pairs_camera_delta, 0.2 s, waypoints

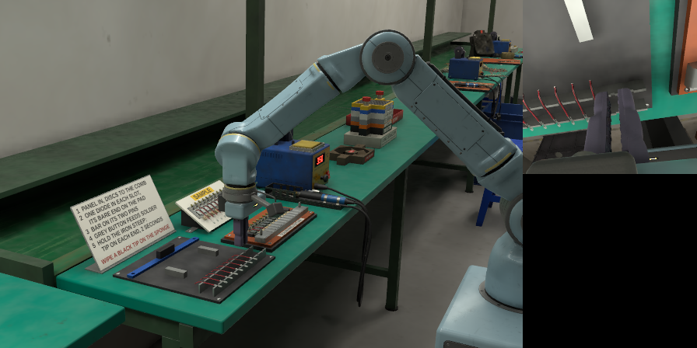R -43 133 1338, -1 96 28, 45 -25 86, 8. Base. Camera 546, 1 -96 -28

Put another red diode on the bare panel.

position x=-5 y=+6 z=-20 rotation rx=-0.2 ry=+0.1 rz=-0.1 grip=+1 | base forward=+0 left=+0 turn_left=+0.0
